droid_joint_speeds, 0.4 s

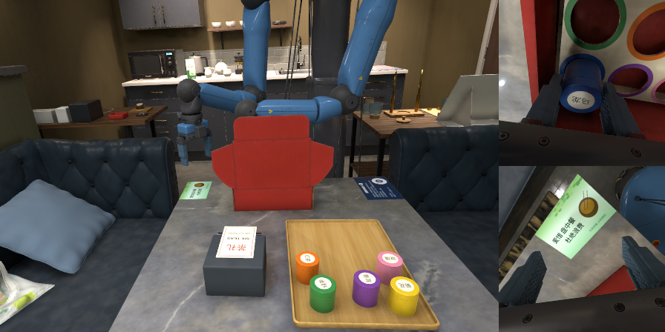R joints 9 -1 110 0 -109 -89, 420 -270 871, 0 0 -100, -98 17 0, 94. L joints -44 11 85 -13 -92 73, 432 -50 817, 21 12 -97, -50 86 0, 47. Torso joints 726. Base. Camera 1155 418 1226, -78 -51 -37, -53 85 -5

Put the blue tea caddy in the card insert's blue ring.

[0.00, 0.00, 0.00, 0.00, 0.00, 0.00, 0.00, 0.00, 0.01, -0.16, 0.00, 0.15, 0.03, 0.54, 0.000, 0.000, 0.000, 0.000]
